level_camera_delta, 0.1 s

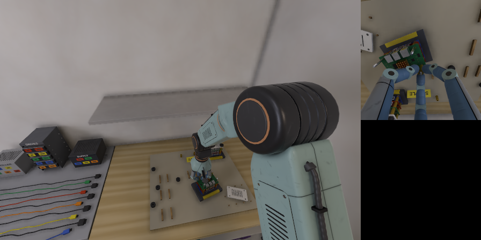R 95 628 419, 2 100 4, -90 0 43, 8, tips 0 -12 146, 10 5 146, -10 6 146. Base. Camera 734, 0 57 83, 100 0 0

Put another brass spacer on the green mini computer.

R500508500501500500492t500505498i494496497m505497497 B500500500
